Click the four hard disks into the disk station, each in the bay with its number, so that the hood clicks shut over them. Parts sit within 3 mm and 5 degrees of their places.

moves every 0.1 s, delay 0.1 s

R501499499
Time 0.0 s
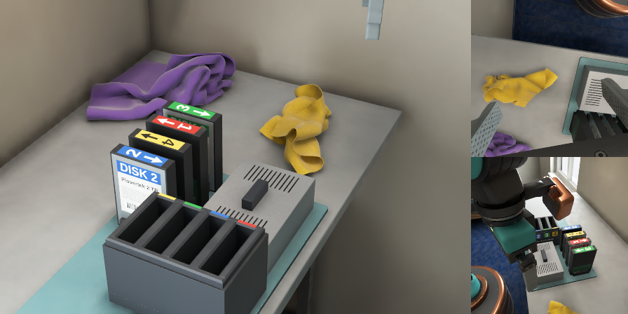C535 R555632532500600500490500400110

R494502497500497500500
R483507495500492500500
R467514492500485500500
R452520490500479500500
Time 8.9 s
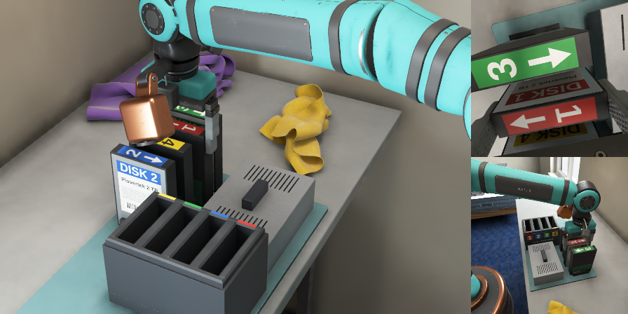C535 R480679517500600500589500454101

R501466499
R501446499
R502435498500501501500
R508442493501507500500
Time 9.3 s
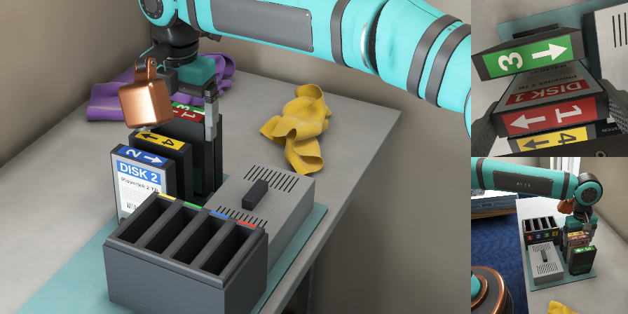C535 R480670517501600500589499454101

R516454486501514500500
R528467474501527500500
R537472461501537500500
R538476447501545500500
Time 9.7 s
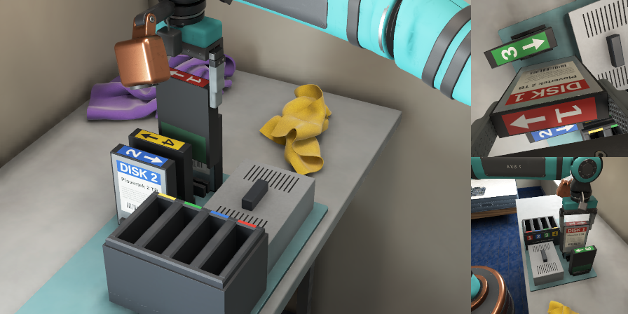C535 R484654513501600500580499441101

R532478437500548500500
R523481430500547501500
R515484427500546501500
R510488424500544501500
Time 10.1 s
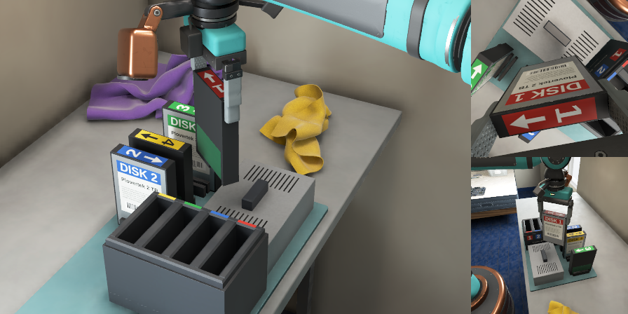C535 R496647493501600500537500407101

R507492423500543501500
R506495424500542501500
R505497428500539501500
R504498440499532500500
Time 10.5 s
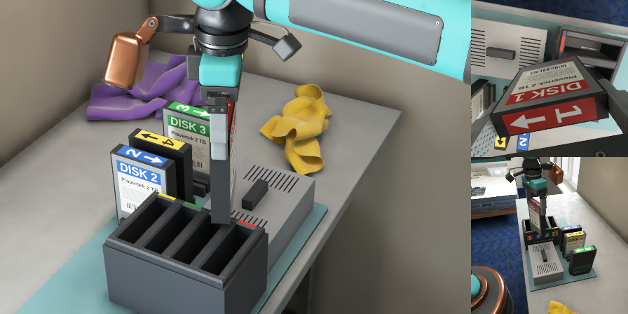C535 R498644467500600500485501401101

R503498455499524500500
R501498473499515500500
hold
hold
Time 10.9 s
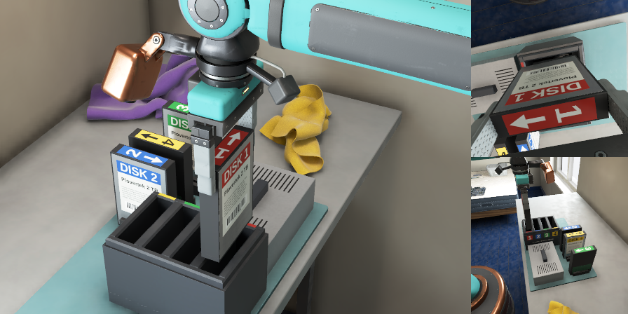C535 R500644450500600500454500411101

hold
hold
R502501500
R502505500501500501500
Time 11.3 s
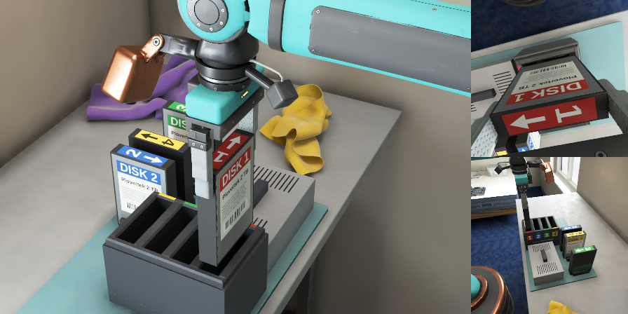C535 R499645449500600499452500412101

R502509499
R501512499
R501518499
R501524500
